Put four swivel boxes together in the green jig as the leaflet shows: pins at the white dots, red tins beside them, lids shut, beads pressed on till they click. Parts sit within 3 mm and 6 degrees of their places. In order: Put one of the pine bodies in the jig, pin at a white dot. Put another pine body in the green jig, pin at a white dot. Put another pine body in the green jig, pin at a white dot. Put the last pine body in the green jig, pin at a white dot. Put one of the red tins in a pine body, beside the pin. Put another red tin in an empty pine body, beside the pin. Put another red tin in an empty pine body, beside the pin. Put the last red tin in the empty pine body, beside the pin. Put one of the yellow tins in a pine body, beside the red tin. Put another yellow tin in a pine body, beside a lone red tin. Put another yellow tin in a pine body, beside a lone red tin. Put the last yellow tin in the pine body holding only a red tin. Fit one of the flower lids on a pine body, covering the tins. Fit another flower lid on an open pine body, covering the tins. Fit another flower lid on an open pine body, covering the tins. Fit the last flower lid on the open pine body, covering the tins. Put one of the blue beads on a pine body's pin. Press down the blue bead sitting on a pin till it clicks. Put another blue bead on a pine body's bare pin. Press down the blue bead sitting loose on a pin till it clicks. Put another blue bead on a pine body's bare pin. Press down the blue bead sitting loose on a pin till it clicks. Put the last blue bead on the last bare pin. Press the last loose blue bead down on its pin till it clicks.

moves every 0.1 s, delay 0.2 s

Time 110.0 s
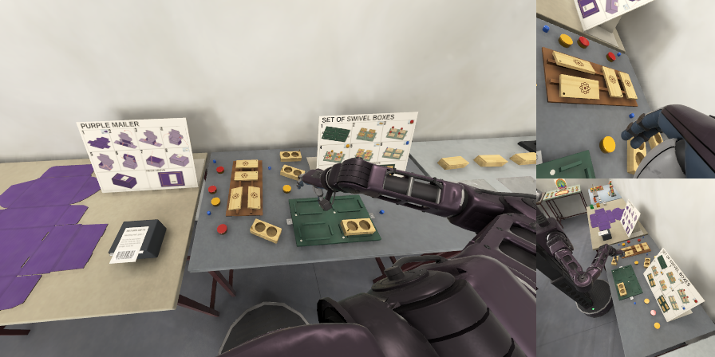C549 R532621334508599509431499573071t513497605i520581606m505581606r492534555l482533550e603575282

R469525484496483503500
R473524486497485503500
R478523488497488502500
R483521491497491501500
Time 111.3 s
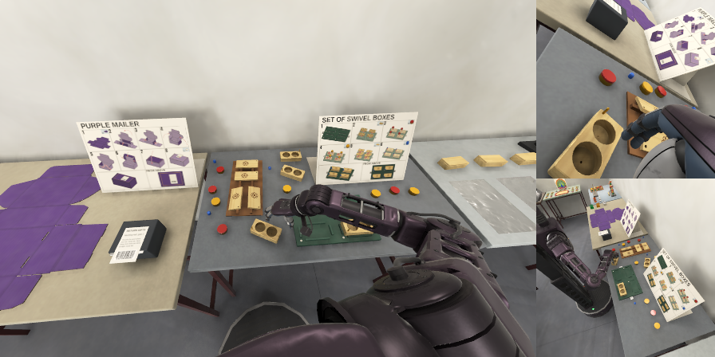C549 R511643323500600500408500540071t513497605i520581606m505581606r492534555l482533550e592594285

R484518494
R488521496
R494521498
R498519499
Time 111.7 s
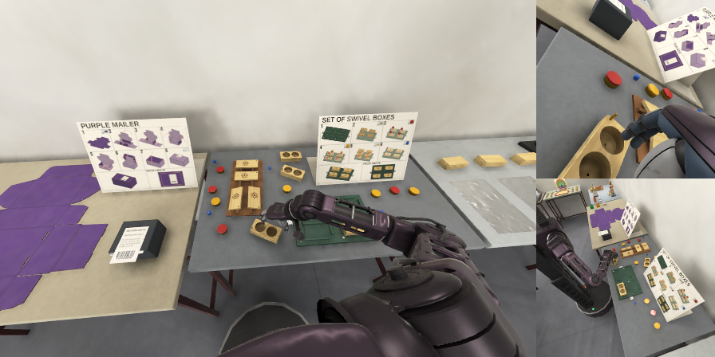C549 R506649321500600500408500540071t513497605i520581606m505581606r492534555l482533550e587601284

R499515499
R499511499
R499506500
hold
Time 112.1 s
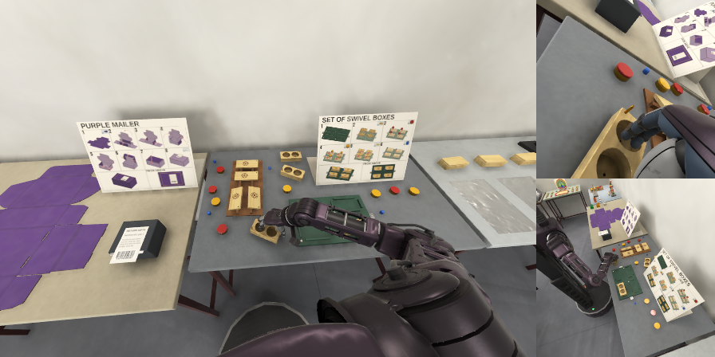C549 R505656321500600500408500540071t513497605i520581606m505581606r492534555l482533550e585604283

R499500499
Rt500506500i500495500m500495500
Rt500512500i500489500m500489500
Ri500489500m500489500
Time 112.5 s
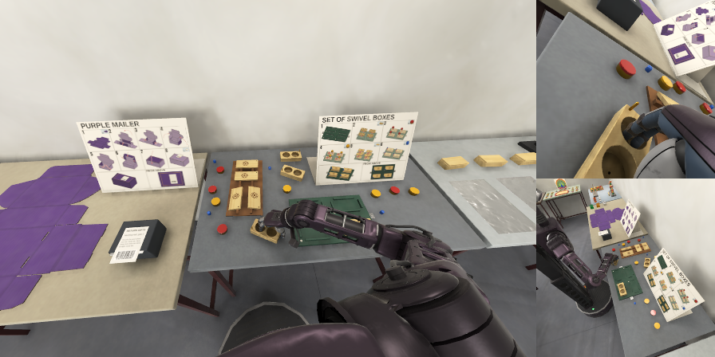C549 R505657321500600500408500540069t513499605i520580606m505580606r492534555l482533550e585604282

Ri500498500m500497499
Rt501516499i499495500m500495499r500500498l500500498
Rt502528497i499490500m500489498
Rt502528496i499487500m499487498r500500497l501500498
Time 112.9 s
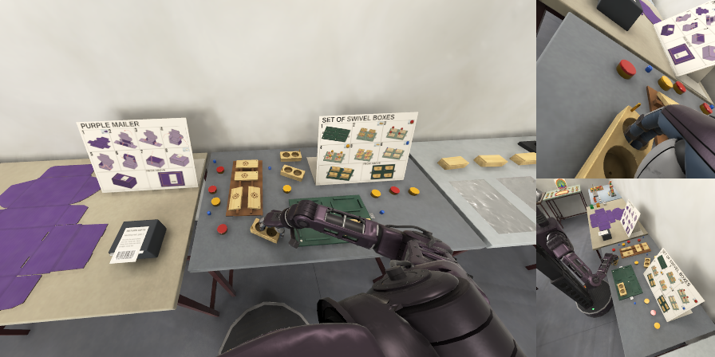C549 R505657320500600500408500540054t513507605i519573606m506573605r492534554l482533549e585604282

Rt502530494i500482498m499483497l501500498
Rr500500498
Rr500500498l500500498
Rm499485497r500500498l500500498
R500498500
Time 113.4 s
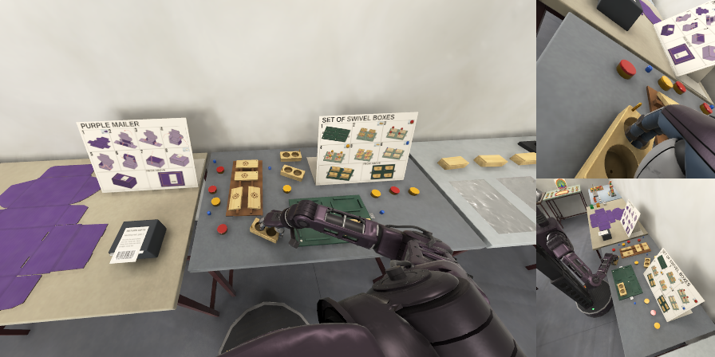C549 R505657320500600500408500540052t513508605i519572606m506572605r492534552l483533547e585604282

R500489500i499484498r500500498l500500498
R500477500
R503467502500499500500
R509462506500497500500r499501499l500501499
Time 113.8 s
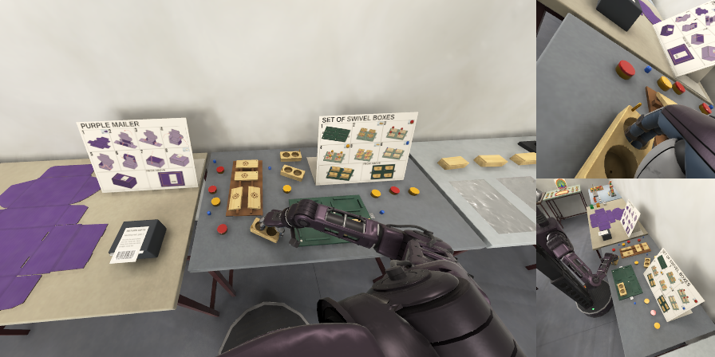C549 R505652321500600500408500540052t513508605i519572605m506572605r492534549l482533544e586602283

R522466514500493500500
R536474522499489500500
R546486524499487500500
R551494520500485500500t501531493i500484498r500501499l500501499
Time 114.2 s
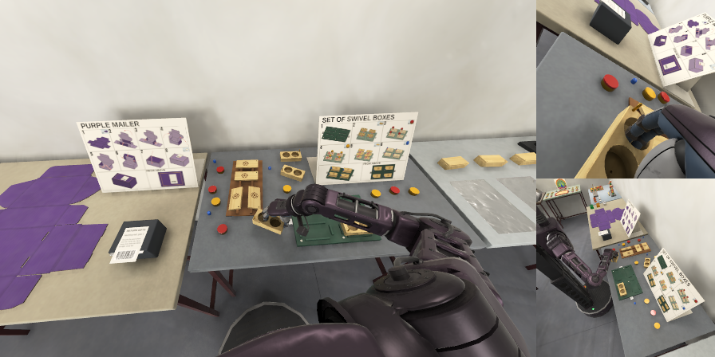C549 R515639326500600500405500531052t513508605i519572605m506572605r491535548l482534543e594589287

R553499510500485500500
R552500499500485500500
R547501490500486500500t501527495i500486499m499487498r500501499
R541504486500488500500t501524496i500489499m499488498
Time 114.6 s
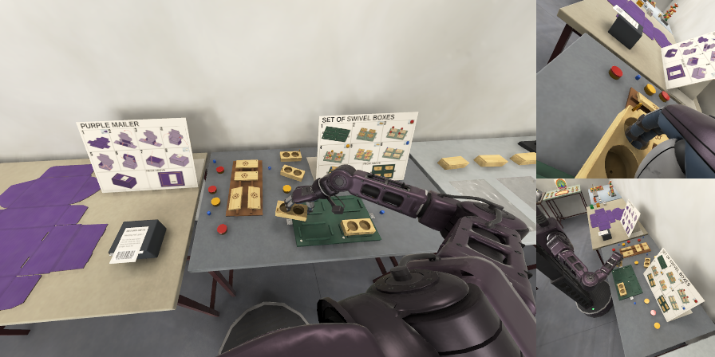C549 R537638331500600500400500509052t512508605i519572605m506572605r491535547l482535543e602575284

R533511486500491499500t501520497i501490499m499490498
R524516489500493499500t501518498i501491500m499491499
R515519493500495500500t501517498m499492499
R507518497i500492500
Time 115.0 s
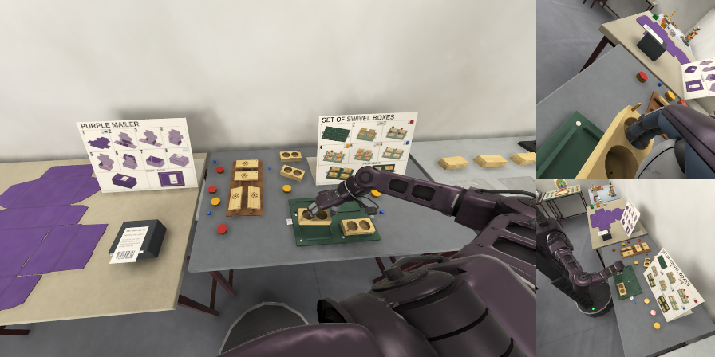C549 R551641326500600500400500496052t512507605i520572605m506572605r491536547l482535542e606568280

R502511499t502520498i500490500m499490499
R499504499t503528495i500486499m499486497
R499500499500500499500t503530494i500485499m499485497
Rt503531494
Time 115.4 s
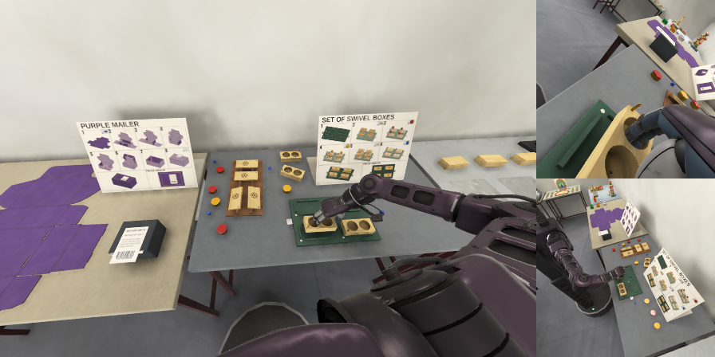C549 R554647325499600500400499493052t512507604i520572606m506572605r491536547l482535542e606570280

Ri500485498
R498500499t502529494m498486497
R495504496501499501500t502526496i500487499m498487498
R492508492502498501500t502523496i500489499m498489498
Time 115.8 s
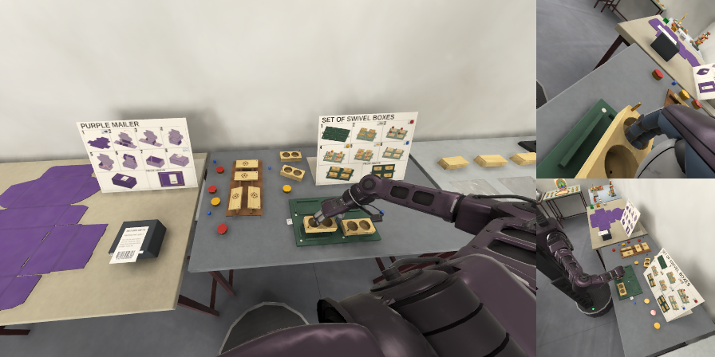C549 R554647325500600500400500493052t513507605i520572605m506572605r491536547l482535542e606570280

R493512493t501520498i500491500m499490499
R496514496501499500500t501518498i500492500m499492499
R498513499t501517498
R499509500t501513499i501493500m499494499
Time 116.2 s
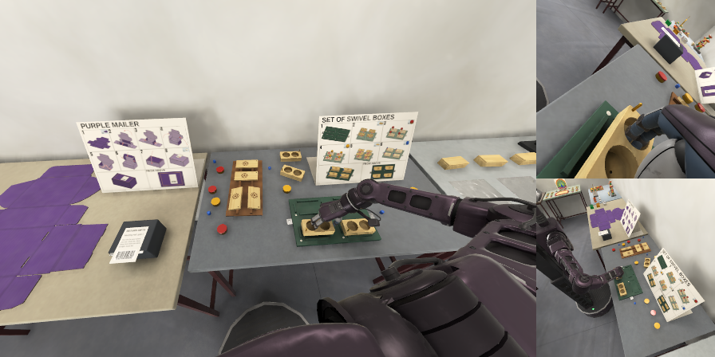C549 R552651323499600502400499491052t513507605i520572605m506572605r491536547l482535542e605574279

R499505500t500504500i500498500m500498500
Rt500499500i500501500m500501500
R499500500500500500500t500497500i500503500m500503500
Rt500495500i500505500m500505500
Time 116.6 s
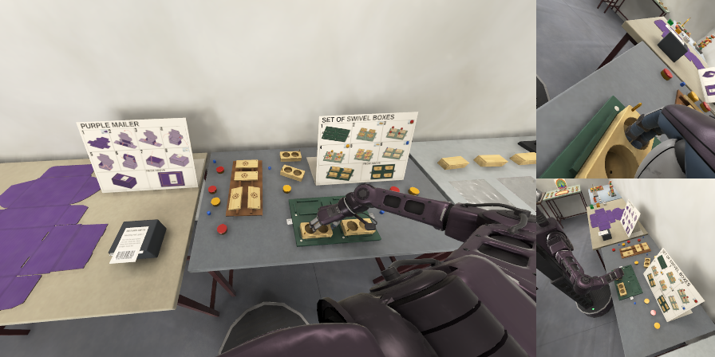C549 R551654323499600502400499491054t513506604i519573605m506573605r491536547l482535542e604576279

Rt500491500i500509500m499508500r500499504l500499503
Rt500494500i500505500m499505500r500499503
R499500499t500498500i500501500m500501500r500498506l501498505
Ri500498500r500500503l500499502
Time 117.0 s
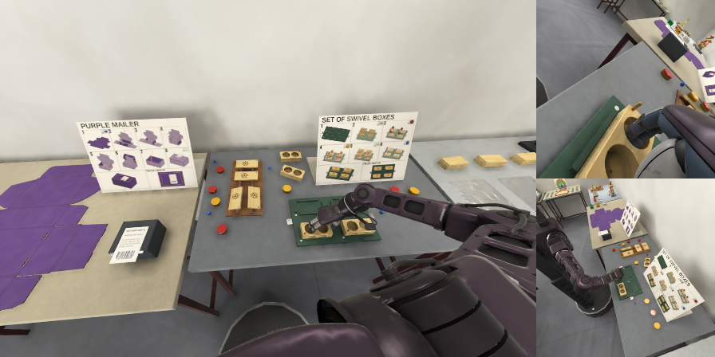C549 R551654323499600502400499491069t513499605i519581606m505580606r492535549l482534544e604576279

Rt500502500m500499500r500500503
Rr500500502l500500501
hold
hold
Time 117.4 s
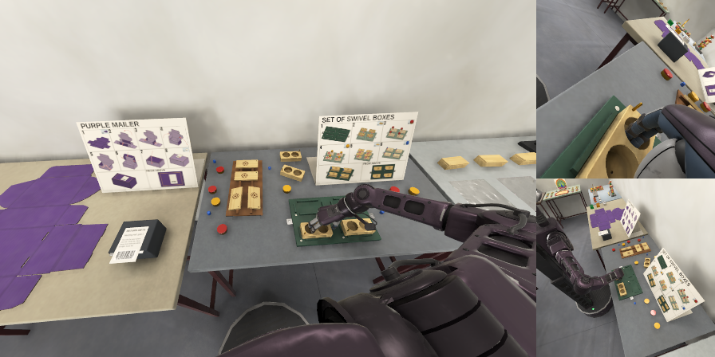C549 R551654322499600502400499491067t513500605i519579606m505579606r492534554l482533548e604576279

R499487500r500500501l500500501
R499475502500501500500t500498500i500501500m500501500l500500501
R497468507500507500500l500500501
R495468514500513500500r500499501l501500501
R493474524500521500500l501500501
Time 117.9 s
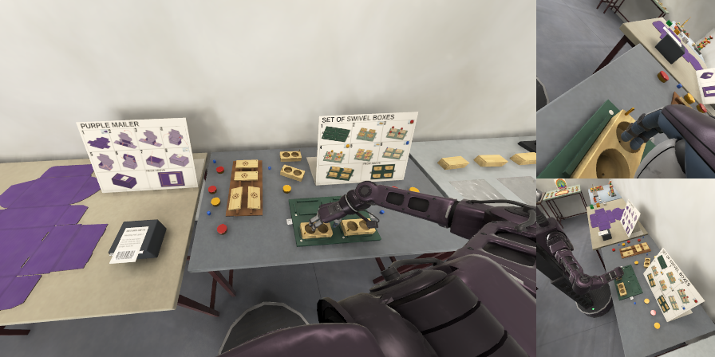C549 R551646324499600502400499495069t513498605i519580606m505580606r492534555l482533549e606569279

R492482532500527500500
R491490535499530500500
R491495535500531500500
R490498536500532500500
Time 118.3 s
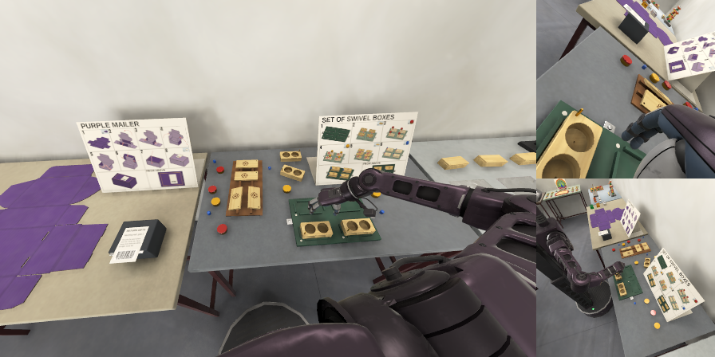C549 R549638336500600501405500531070t513498604i519580606m505580606r492533556l482533550e606568281

R490499536500532501500
R490500536501531500500
R490501536501532500500
R489500536500532500500
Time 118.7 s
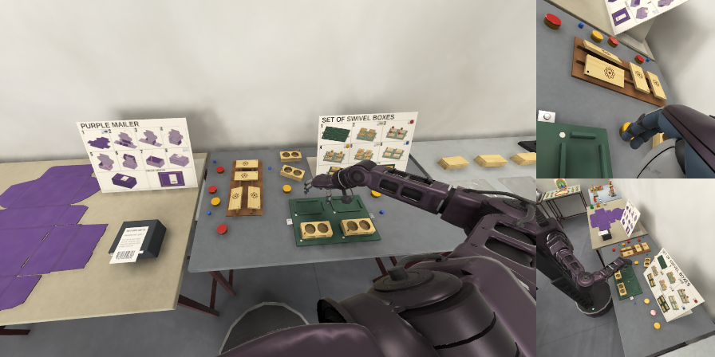C549 R545637349500600501425500566070t513498604i519580606m505580606r492533556l482533550e601576285

R488500536500532500500
R487500536501532499500
R487500535501532499500
R486500534500532499500
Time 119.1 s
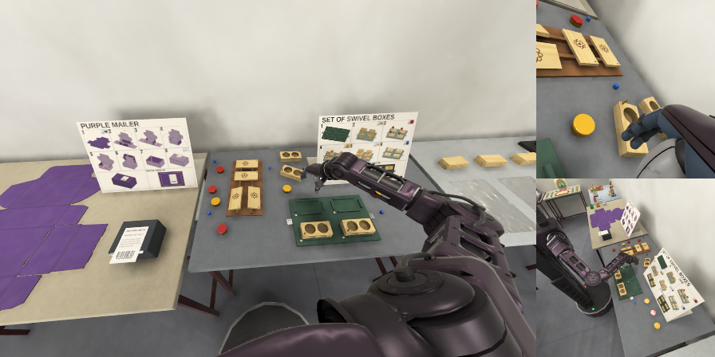C549 R541637365500600500462500593070t513498604i519580606m505580606r492533556l482533550e590589292

R484500533500532500500
R484501530500529499500
R485503526500526499500
R487505522500523499500
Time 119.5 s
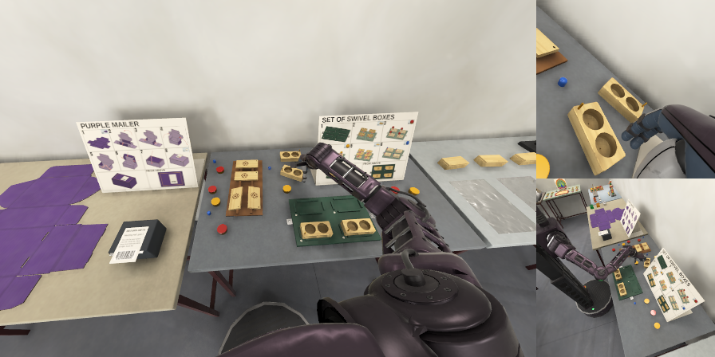C549 R536637379499600500508500600070t513498605i519580606m505580606r492533556l482533550e571597302

R489507517501519499500
R491510512501513499500
R494513507500508499500
R497509502
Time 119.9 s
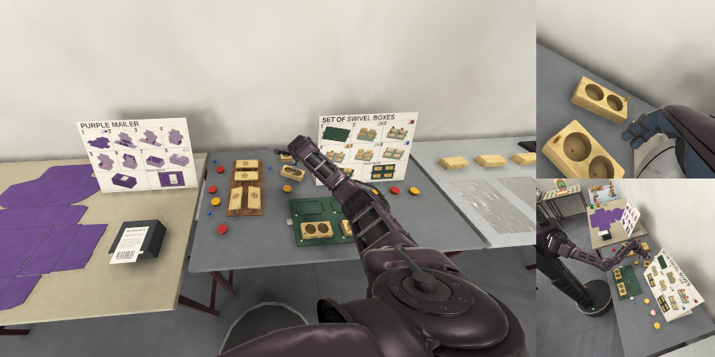C549 R531639389500600500538500592070t513498605i519580606m505580606r492533556l482533550e557598308

hold
hold
hold
hold
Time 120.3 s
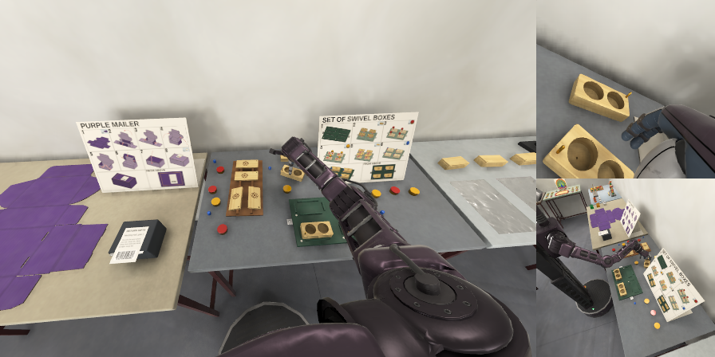C549 R530643390500600500543500590070t513498605i519580606m505580606r492533556l482533550e554598309

hold
R501506506
R503514513
R502519513501500500500
R502520508
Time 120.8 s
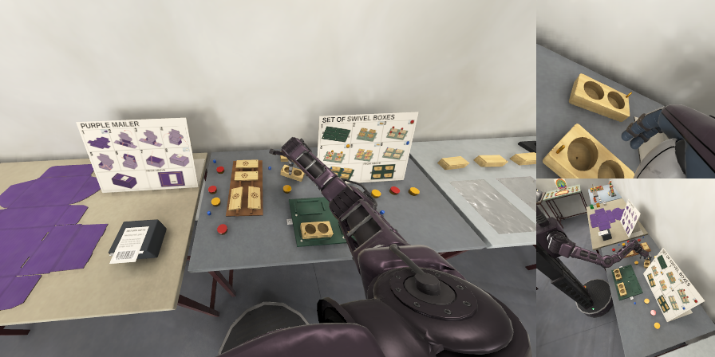C549 R531646393500600499543501590070t513498605i519580606m505580606r492533556l482533550e551597311

R501518503
R500516501
R499513500
R499510499
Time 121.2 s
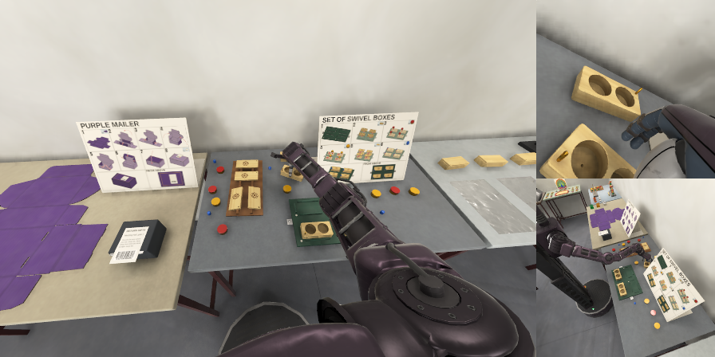C549 R531653395500600500543500590070t513498605i519580606m505580606r492533556l482533550e546597311

hold
R500501498
hold
Rt500506500i500495500m500495500
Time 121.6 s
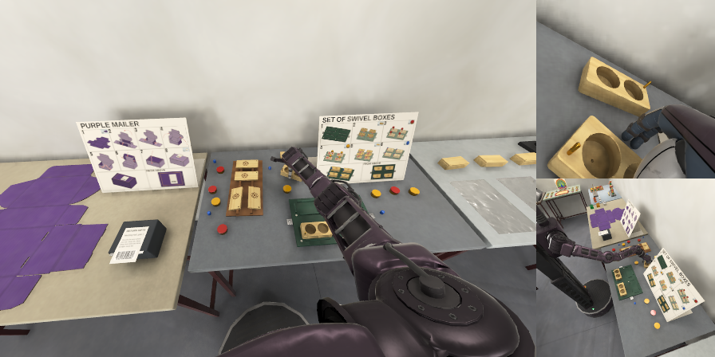C549 R531657396500600500543500590070t513498605i519580606m505580606r492533556l482533550e544597311

Rt500512500i500489500m500489500
Rt500512500i501489500m500489500
Rt500502500i501500500m500499500
Rt500509500i500497500m500496499r500501498l500500499
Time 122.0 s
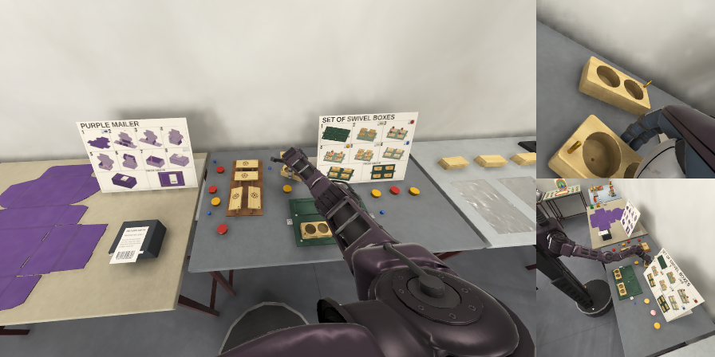C549 R531657395500600500543500590055t513506605i519573606m505573606r492533556l482533550e544597311

Rt501519498i499492499m500492498r500500497l500500498
Rt501525496i499488499m500488498
Rt501522496m500488498r500500498l501500498
Rt501524495i499487498m500486497r500500498l501501498
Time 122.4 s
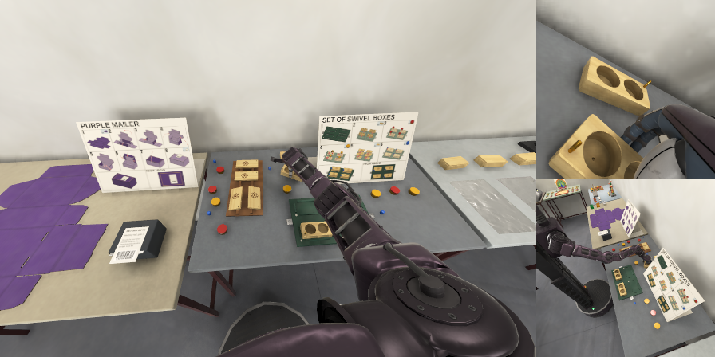C549 R531657395500600500543500590047t513511605i520570605m505570605r492534553l482533548e544597311

Rr500500498
Rr500500498l500500498
Rt502525495i499488499r500500498l500500498
Rt502524495m499488498r500500498
Rt502522496i499490499r500500498l500500498
Rt502520496m499489498r500501498l500501499
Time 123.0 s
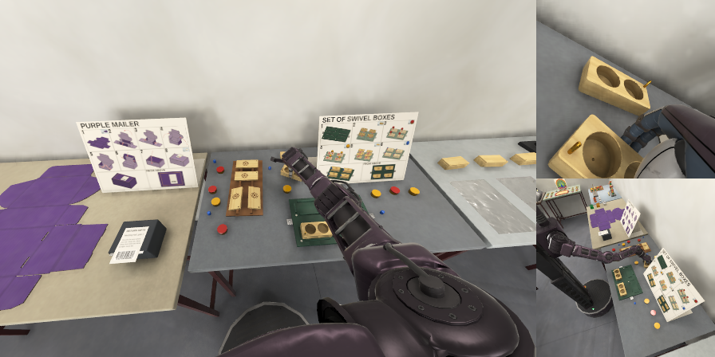C549 R531657395500600500543500590047t513510605i520570605m506570605r492534550l482534545e544597311

Rt501518497i499491499m500490498l500501499
Rt501517497
Rm500491498r500501499l500501499
Ri500492500
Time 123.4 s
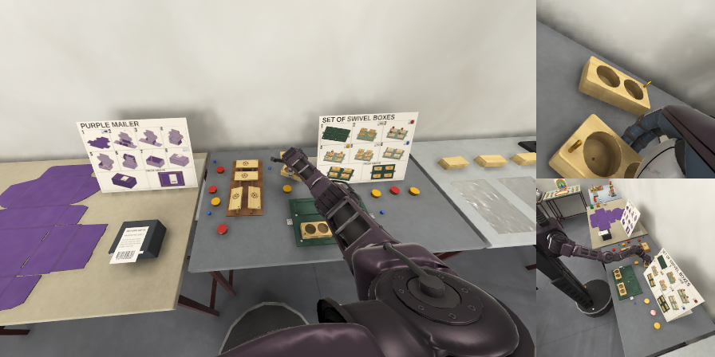C549 R531657395500600500543500590047t513510605i520570605m505569605r492534548l482535543e544597311

R500492499t501519497
R500481498t501521496i500490499m500490498r499501499
R501469496t501523496i499489499m500489498
R502459492500498500500m500488498e525495499
R507460481500496500500e538498492
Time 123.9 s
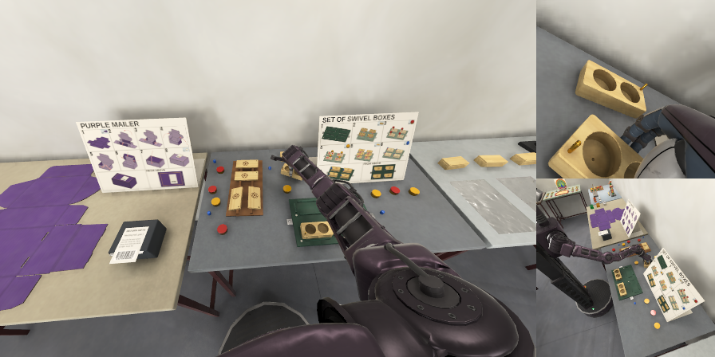C549 R531652395500600500543500590047t513510604i520569605m505569605r492536547l482535542e548597311

R515471464499492500500t501521496m500489498
R527483453499489500500t501520497i500491499m500490498
R538493452499487500500t501519497
R546499456499487501500t501518497m499491498
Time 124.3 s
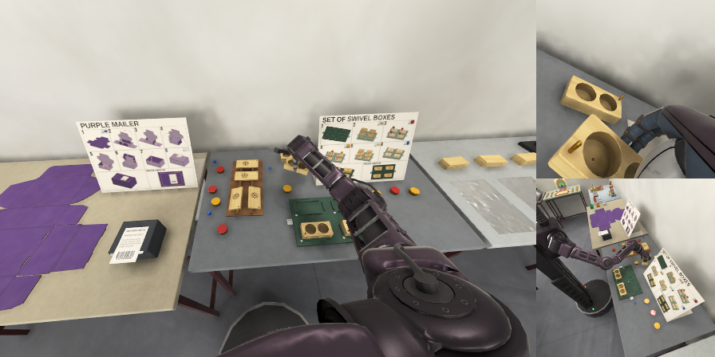C549 R538637382500600501533499594047t513510604i520569605m506569605r491536547l482535542e569598303

R550500459499487501500i499492499
R551499462499487500500t501517498e559460462
R552499464499487500500
R550501467499488500500t501518497
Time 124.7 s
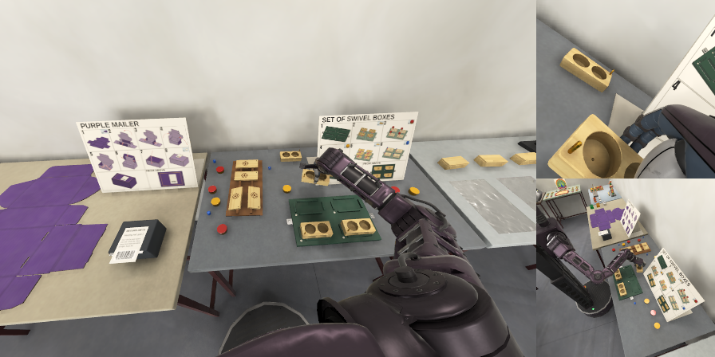C549 R556637367500600501517499599047t513510604i520569605m505569605r491536547l482535542e595588286

R546503470500489500500t501520497
R539506475500491500500t501521496i500491499m500490498
R530512480499493500500t501522496
R520517486499495500500
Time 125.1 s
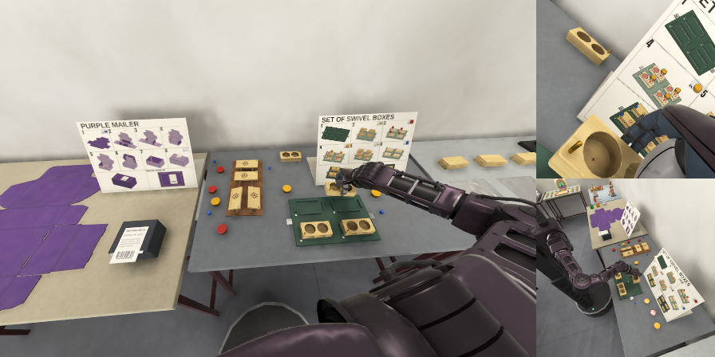C549 R578639353500600501499499600047t513510604i520569605m505569605r491536547l482535542e608561279

R512519491499497500500t501521496
R505515495t501520497
R501507498
R500501499t501518498i499492500m500491499
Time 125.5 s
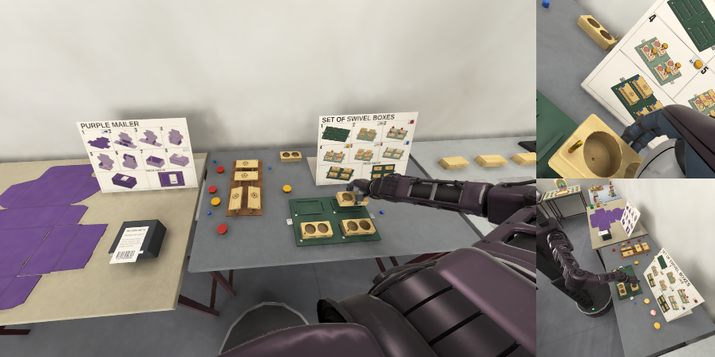C549 R584645349500600500494500600047t513510604i520569605m505569605r491536547l482535542e608560278

Rt501517498
Rt501516498i499493500m500492499
R497502501t501517497i499492499m500491498
R493507504501499499500t501519497i499491499m500490498
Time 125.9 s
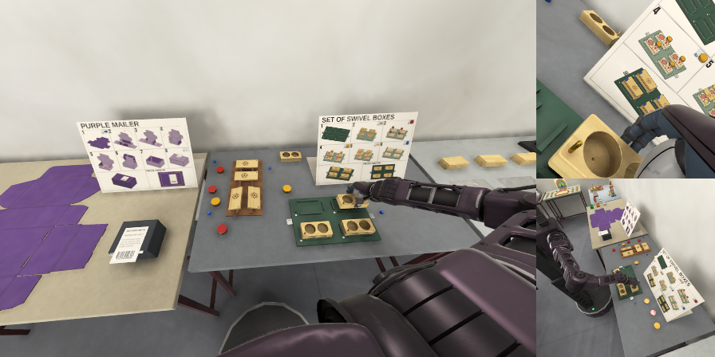C549 R585647348500600500494500600047t513510605i520570606m505570605r491536547l482535542e608560278

R492511505502499499500t501521497i499490499m500489498
R495513503t501522496
R498513501
R499511500t501521496
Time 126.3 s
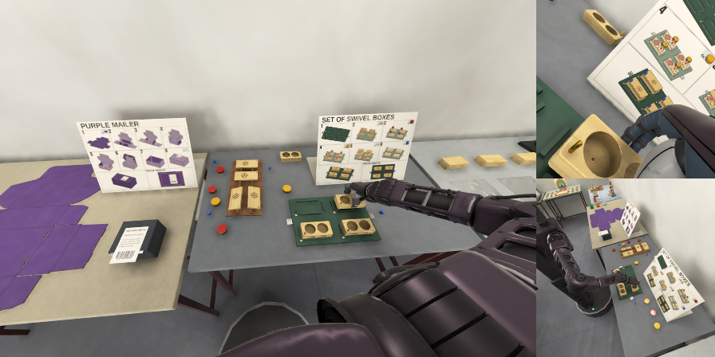C549 R582650350501600501493499600047t513510604i520569605m505569605r491536547l482535542e607569276

R499507499t500511499i500495500m500494499
R499503499t499500500i500499500m500499500
Rt500498500i500502500m500502500
Rt500496500i500504500m500504500
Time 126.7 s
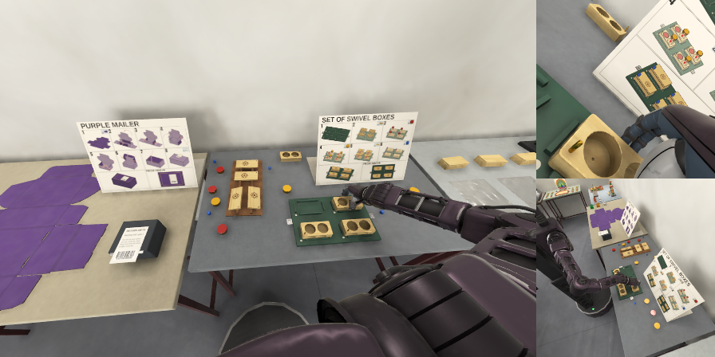C549 R582654350501600501493499600048t513510604i520570605m506570605r491536547l482535542e607573276

Rt500492500i500508500m500508500r500500501l500499501
Ri500506500r500498505l500498504
Rt500496500i500503500m500503500r500499504l500499503
Rr500498504l501499505
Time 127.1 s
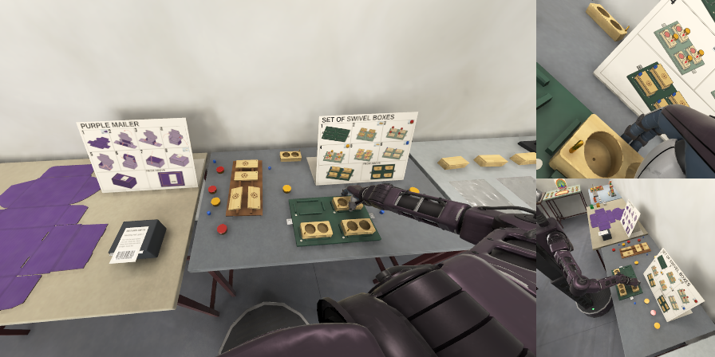C549 R582654350501600501493499600060t513503605i520576606m506576606r491536547l482535543e607573276

Rr500500504
Rr500500504l501499503
hold
Rl500500501
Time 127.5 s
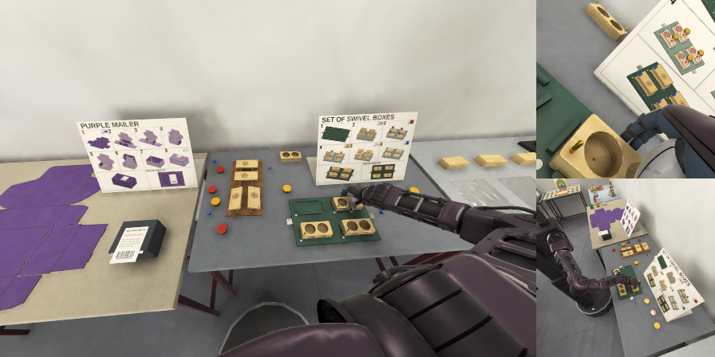C549 R582654350501600501493499600064t513501604i520577605m506577605r491534553l482533548e607573276

Rl500500501
R500493500
R500482500
R499472495500502499500t500497500i500503500m500503500
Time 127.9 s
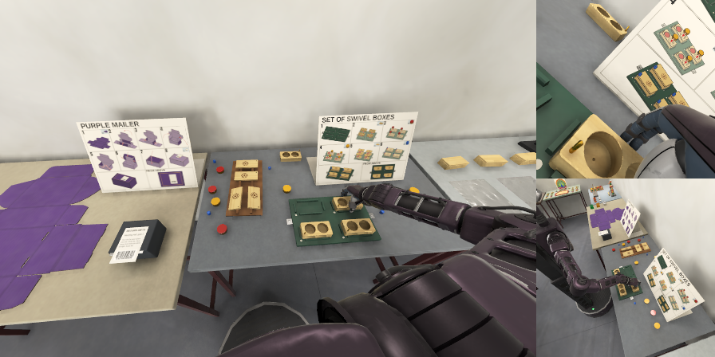C549 R582653350501600501493499600064t513501604i520577606m506577605r491534555l482533550e607572276

R498465489500503499500
R495468481500505500500
R494477474499507501500
R496486474499508501500
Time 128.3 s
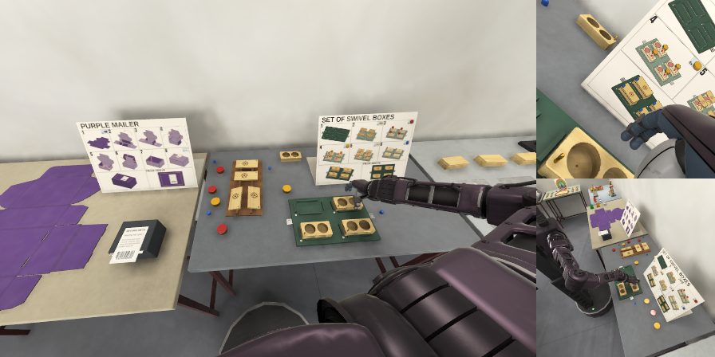C549 R582641346502600502497498600069t512498604i520580606m506580606r491534555l482533550e607551281

R498494477499506501500
R498498484500504500500
R498500493500502500500
hold
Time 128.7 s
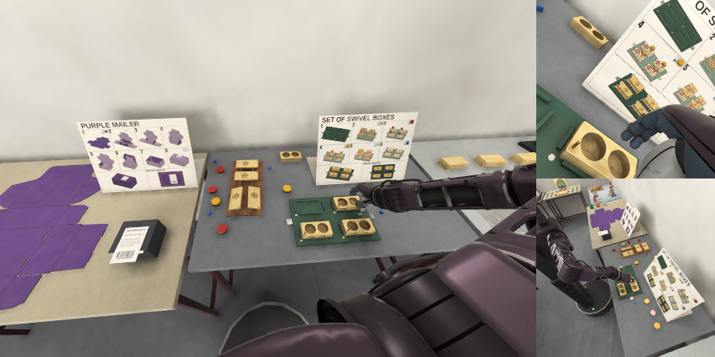C549 R581637337501600502506498600070t512498604i520580606m506580605r491534555l482533550e606542280

hold
hold
hold
hold
hold
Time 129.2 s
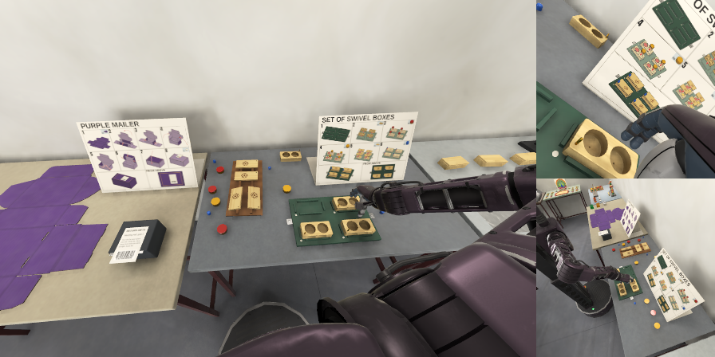C549 R581637337501600501506499600070t512498604i520580606m506580605r491534555l482533550e607542280

R499500500
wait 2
B500500501
B502498508
B505493520
R499501501 B509488535
B513484548
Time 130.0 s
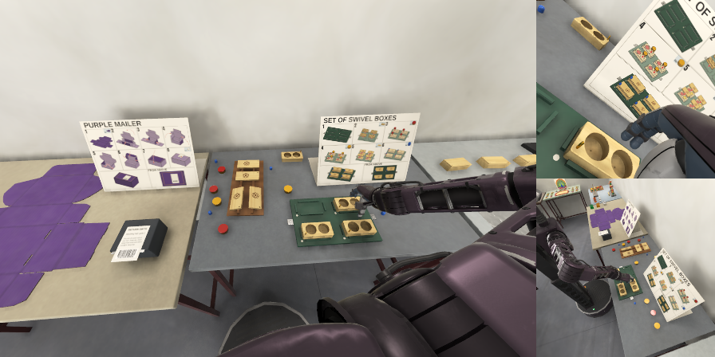C549 R581637337501600502506498600070t512498604i520580606m506580605r491534555l482533550e607542281

B516481558
B517479565
B519478570
B519478572
